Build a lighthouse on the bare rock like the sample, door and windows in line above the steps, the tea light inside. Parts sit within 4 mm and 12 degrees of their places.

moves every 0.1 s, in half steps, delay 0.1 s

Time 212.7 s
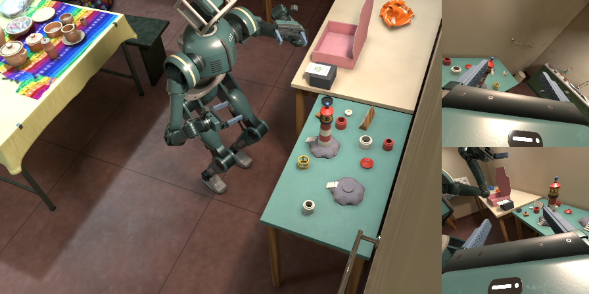C550 R467856594584508553554489416110e387907604 L536816647522507403410464477110e550875732

hold
R500496500 L500496500
R500484500e500484500 L500484500e500484500
R500470500e498468501 L500470500e498470501
R500456500e500456500 L500456500e500456500
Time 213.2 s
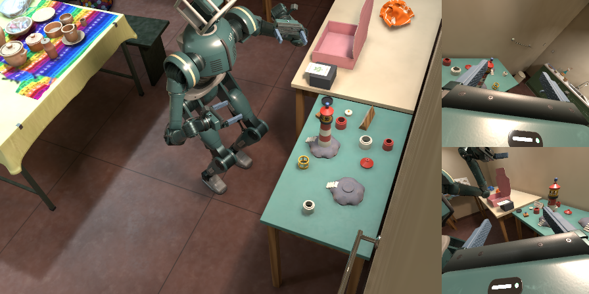C550 R467854594584508553554489416110e387906604 L536813647522507403410464477110e550873731

R500448500e501454494 L500448500e503448495
R500448500e502454493 L500448500e505448493
R500454500e500458497 L500454500e503454498
R500460500e500460500 L500460500e500460500
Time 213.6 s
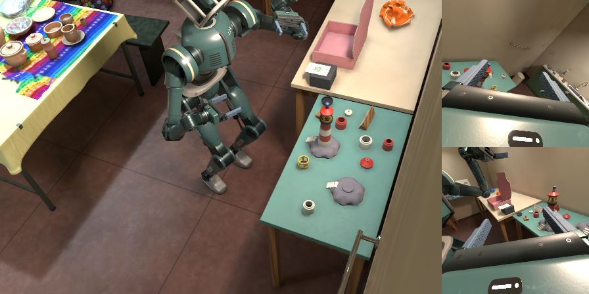C550 R467843594584508553554489416110e388896603 L536803647522507403410464477110e551863731

R500462500e500460503 L500462500e498462501
R500460500e500458503 L500460500e498460501
R500456500e500456500 L500456500e500456500
R500458500e500458500 L500458500e500458500
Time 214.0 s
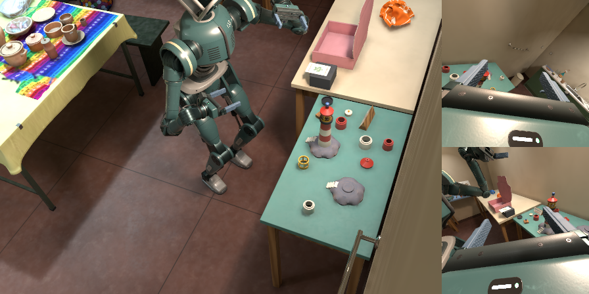C550 R467834594584508553554489416110e388887603 L536794647522507403410464477110e551854731

R500462500e500460503 L500462500e498462501
R500472500e497464510 L500472500e493470508
R500484500e499478508 L500484500e495484507
hold
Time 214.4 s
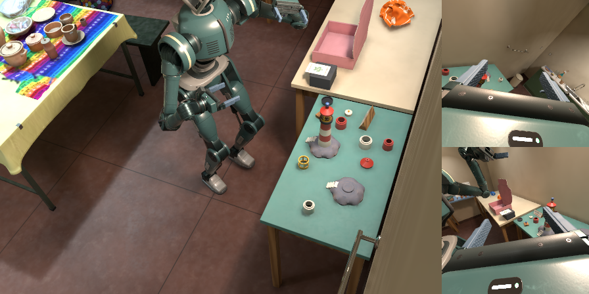C550 R467827594584508553554489416110e387878604 L536787647522508403410464477110e550846731

L500500500
hold
hold
B502500498
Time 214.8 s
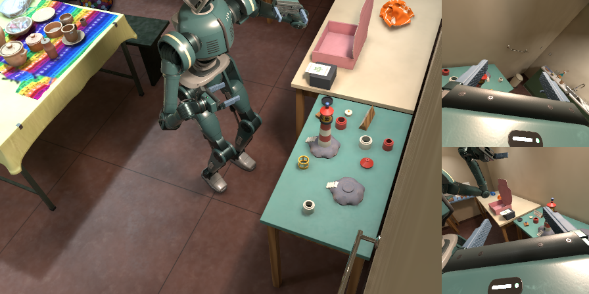C550 R467827594584508553554489416110e387878604 L536787647522507403410464477110e550846732

B510499489
B524497474
B539494459
B551492447
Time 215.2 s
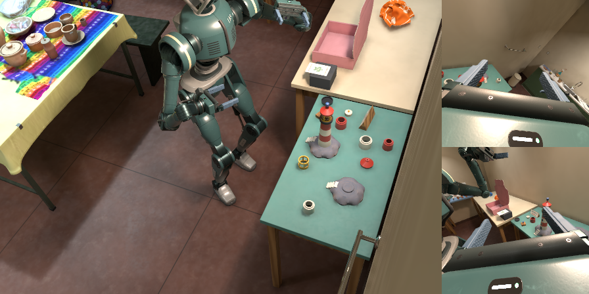C550 R465827588587508549549488414110e387878603 L538786637517507402409464481110e554846724

B557491441
B557491439
B554492442
B546493450
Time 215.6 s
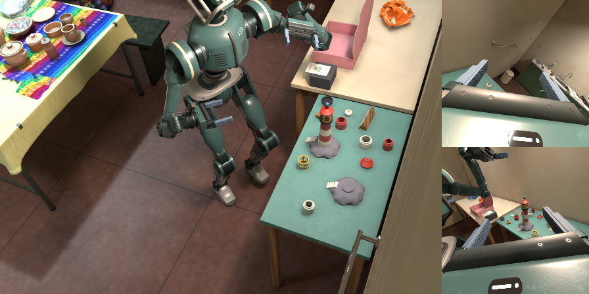C550 R461827563594508533533489406110e386877593 L541787599500508400407464498110e572846684

B536495462
B521497477
hold
hold
